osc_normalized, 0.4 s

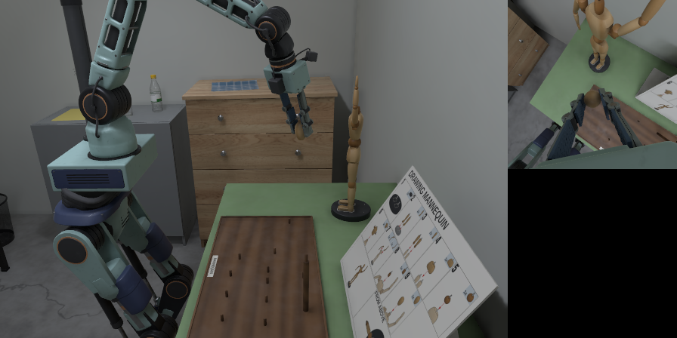R 564 -23 305, 23 24 -94, 73 -68 1, 33. Base. Camera 531 -1087 630, -8 92 -38, 100 7 -4

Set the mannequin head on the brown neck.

[0.406, 0.275, 0.344, -0.010, -0.004, 0.016, 1.00, 0.000, 0.000, 0.000]
